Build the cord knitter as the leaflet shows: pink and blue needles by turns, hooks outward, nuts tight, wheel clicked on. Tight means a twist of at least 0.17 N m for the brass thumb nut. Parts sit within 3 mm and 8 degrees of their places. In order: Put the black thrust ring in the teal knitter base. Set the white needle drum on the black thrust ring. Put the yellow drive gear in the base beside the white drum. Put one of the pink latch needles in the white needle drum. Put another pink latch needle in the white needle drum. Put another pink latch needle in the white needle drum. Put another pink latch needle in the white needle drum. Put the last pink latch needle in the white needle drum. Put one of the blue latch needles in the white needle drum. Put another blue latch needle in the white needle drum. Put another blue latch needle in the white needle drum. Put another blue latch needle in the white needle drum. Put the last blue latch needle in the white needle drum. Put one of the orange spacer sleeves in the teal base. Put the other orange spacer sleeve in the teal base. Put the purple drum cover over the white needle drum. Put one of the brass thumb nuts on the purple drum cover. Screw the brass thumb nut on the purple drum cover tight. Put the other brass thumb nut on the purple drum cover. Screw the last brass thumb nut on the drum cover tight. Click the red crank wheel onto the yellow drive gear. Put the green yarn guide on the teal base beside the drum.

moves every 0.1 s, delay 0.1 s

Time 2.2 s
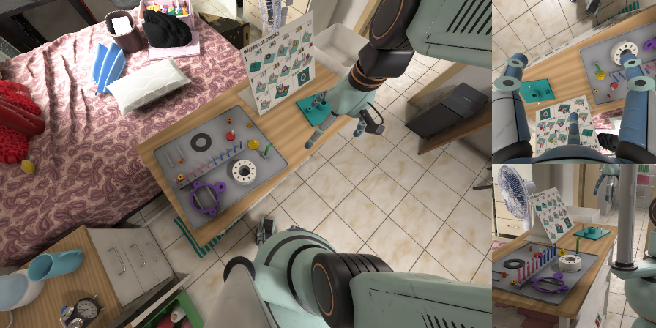C569 R550595315500600500403500524142t500418647i571541647m429541647e550501234

hold
B500499503
B501498510
B502496520
B502494530
B503492540
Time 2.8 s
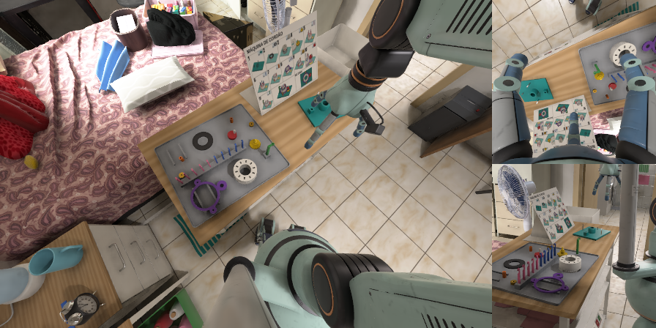C569 R550595315500600500403500524142t500418647i571541647m429541647e550501234

B504490548
B505488556
B505486563
B505485569
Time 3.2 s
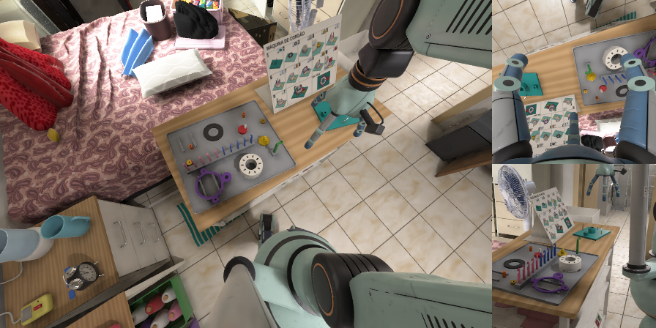C569 R550595315501600500403500524142t500418647i571541647m429541647e550501234

B506485574
B507484577
B507484580
B507483582
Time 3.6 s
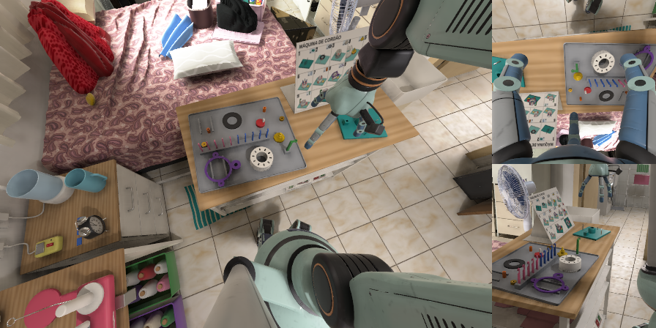C569 R550595315501600500403501524142t500418647i571541647m429541647e550501234

B507483581
B507484579
B507485576
B506485573
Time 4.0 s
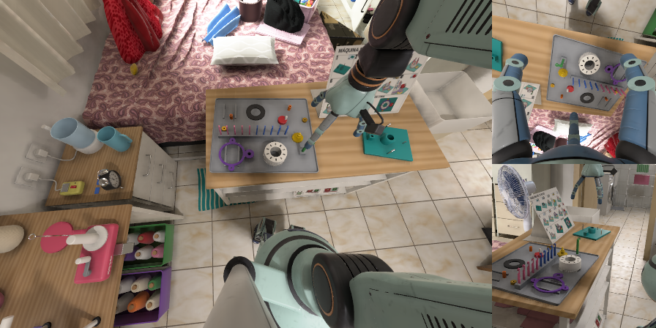C569 R550595315501600500403500524142t500418647i571541647m429541647e549501234

B505486567
B505487560
B505489553
B504491546
